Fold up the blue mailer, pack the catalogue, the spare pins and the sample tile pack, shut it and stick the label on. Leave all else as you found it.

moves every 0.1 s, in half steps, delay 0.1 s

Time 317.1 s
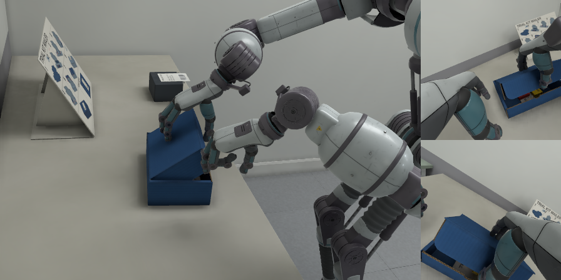C530 R501659525492600499401492487088t521503653i529611655m506612655e545624644 L526655482496597525599500515048t521489653i521395655m509446593e654637425

R506532500497500518500i501500499
R508532500498500514500t501502501e512516510
R508526500499500504500e505508504
R506520500500500494500m500499501
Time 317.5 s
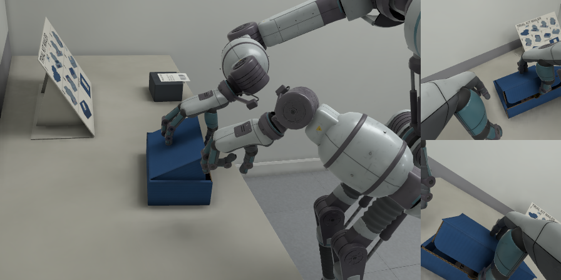C530 R502664525482598498403481487088t521503654i530612654m505612653e547627645 L526655482496597525599500515048t521489653i521395655m509446593e654637425

R502512499500500492500t501503500i500500501
Rm501499501
Rm501499501
hold
R500504500499500496500
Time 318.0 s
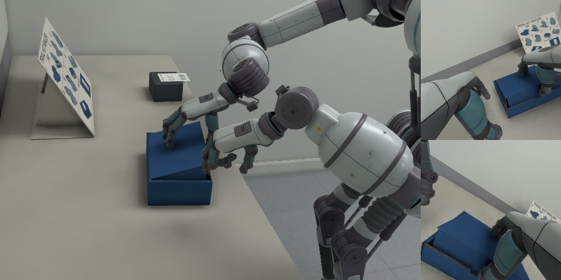C530 R502665525484599498402484488087t522504654i530612655m505612654e547627645 L526655482496597525599500515048t521489653i521395655m509446593e654637425

R506500500502500486500
R515496500503500478500m501498501
R517498499504500472500
R516504501502500471500t499499500
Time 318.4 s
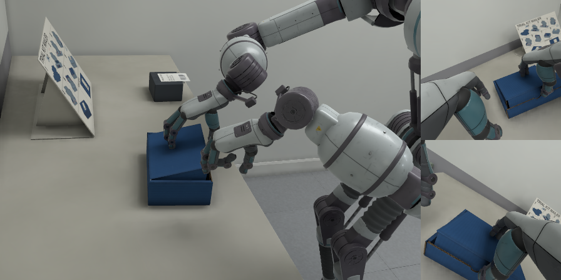C530 R505665525495600500401496488087t522506654i530612655m506615655e546627644 L526655481496597525599500515048t521489653i521395655m509446593e654637425

R513514500503500476500m500495500
R506520500501500484500m500495500
R504524499501500490500m500495500e502502499
R504524501
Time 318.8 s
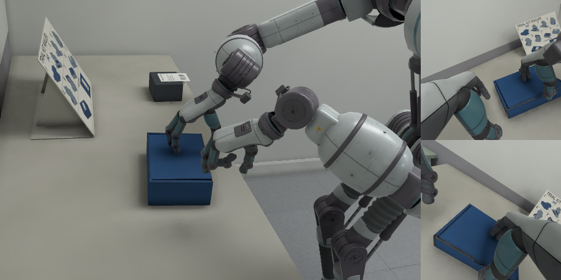C530 R507667525507600501401507488086t521505654i530612655m506611655e547628642 L526655482496597525599500515048t521489653i521395655m509446593e654637425

hold
Rm500498500
R501516502
hold
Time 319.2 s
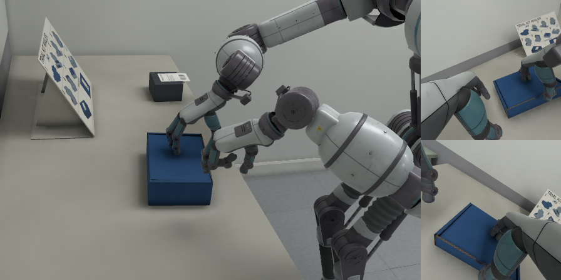C530 R507668525506600500401506487086t521505654i530612655m506611654e547627643 L526655482496597525599500515048t521489653i521395655m509446593e654636425

hold
R500476515i500499500m500497501
R500440534503500497500t500503500i500495500m500494500
R495426563503498503500t500507500i500492500m500493500e489462555
R497446591504498507500t500510500i500490500m500491500e500464582 L498498501500502500500
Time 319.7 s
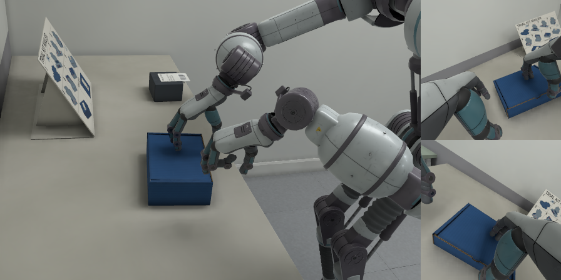C530 R507660529506600501401506487081t521506654i530609655m506607655e545624648 L526655481496597525599500515048t521489653i521395655m509446593e654636425

R498466610506498508500t500510500i500489500m500490500e513472600 L480494504493514496500
R498470610504498507500t500509500i500489500m500489500e521474603 L456484507487526494500
R494472609503498509500t500509500i500489500m500489500e527470604 L439478507483532493500
R494474609505498510500t500509500i500489500m500488500e531470604 L439482507482532490500
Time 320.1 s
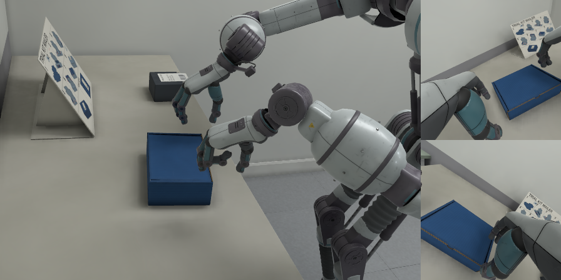C530 R507652551499600504401500486057t522518654i530596655m506594655e549618669 L521653482501598520600498503048t521489653i521395655m509446593e642634424

R497474608505496510500t500509500i500494500m500495500e536468603 L443480508482532490500
R498474608503496509500t500510500i500494500m500495500e543466601 L445478508484534491500
R498476610503498509500t500501499e550464603 L445480508484534491500
R498478610503498509500t500508498i500491499m500495499e557460601 L448480507483530493500
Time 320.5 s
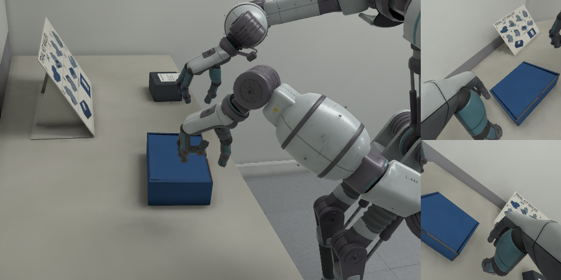C530 R506647573491599506402493483037t522529654i530587655m506586655e558611690 L509650483511599507598490480048t521489653i521395655m509446593e623630427

R496484610505498510500t500501500i500499500m499500500e564458599 L467488505489520497500
R498488610505498510500t500504499i500498499m500499499e571458597 L487496500
R500490611503498509500t500510498i500495498m500498499e578456595
R500492611503498509500t499500500i500501500m500501500e583452592
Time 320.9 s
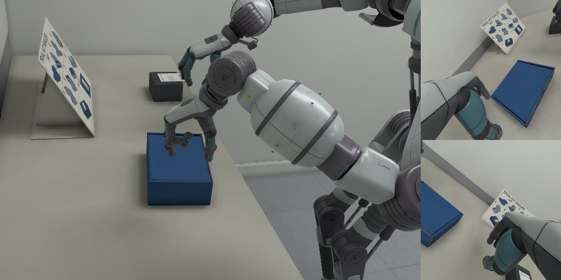C530 R504644596484598510403486481030t522532653i530582654m506583654e572603710 L504648483514599499594486470048t521489653i521395655m509446593e616628429

R497498612503498509500i500503501e588448588
R495500611503498511500t500495502e593446580
R497506612503496511500t500498501e595442573 L499502502
R500508611505496512500
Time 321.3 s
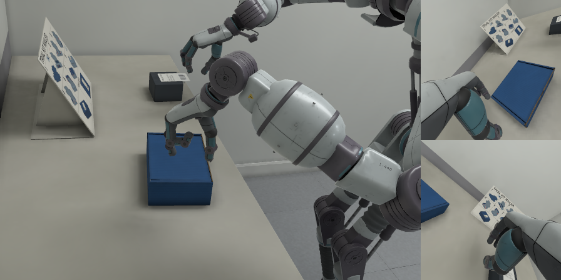C530 R504643619476596512404479479032t521532653i530584655m506584654e591592727 L504647483514599499594486470048t521489653i521395655m509446593e616628429

R500508611505498510500
R497508612503498509500
R495508611503498511500
R497510612503498511500
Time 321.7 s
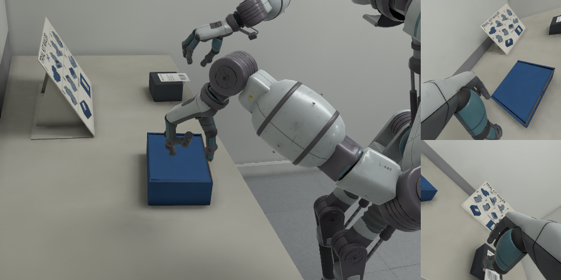C530 R503645642469594514407473477032t521532653i530584655m506584654e609579738 L504647483514599499594487470048t521489653i521395655m509446593e616628429

R497510612503498511500
R497510606503498509500
R501506567502498507500
R500502527
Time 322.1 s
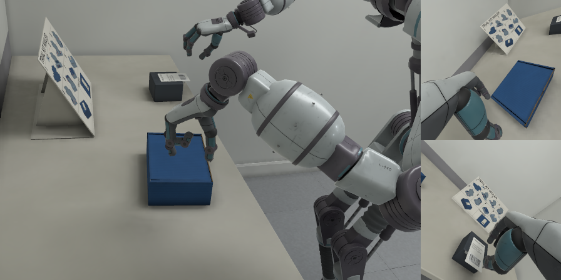C530 R502646664462591516409466474032t521532653i530584655m506584654e623567742 L504647483514599499594486470048t521489653i521395655m509446593e616628429

hold
hold
hold
hold
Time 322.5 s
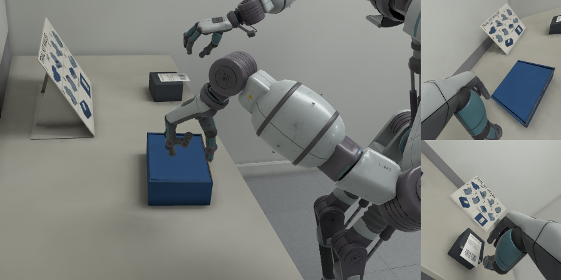C530 R502646665461591516410466474032t521532653i530584655m506584654e623567742 L504648483514599499594486470048t521489653i521395655m509446593e616628429

hold
R504498501 L502498501
R504496501
hold
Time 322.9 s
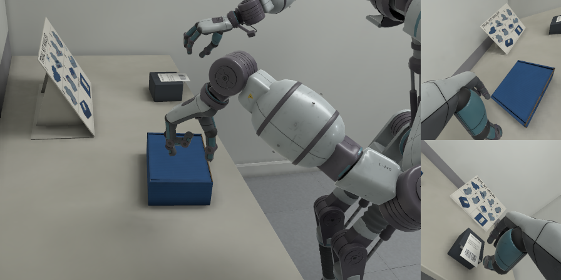C530 R502646665461591516410466474032t521532653i530584655m506584654e623567742 L504647483514599499594486470048t521489653i521395655m509446593e616628429

hold
hold
R501522502496500513500
R503544505492500527500
